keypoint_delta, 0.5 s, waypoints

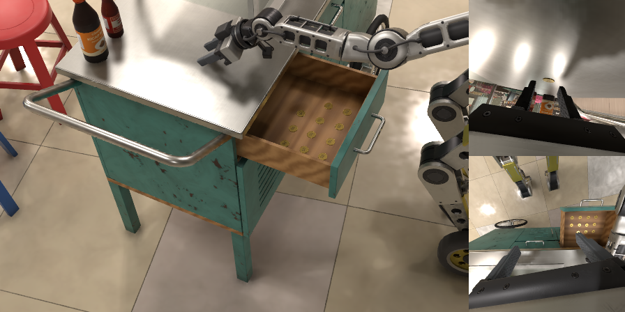R 307 955 1310, 0 100 0, -27 0 -96, 110. L -148 1199 1242, -74 63 23, -29 1 -96, 44. Camera 2040, -5 79 61, 100 7 0

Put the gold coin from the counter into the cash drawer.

R500500500 L499511500499501499499501499
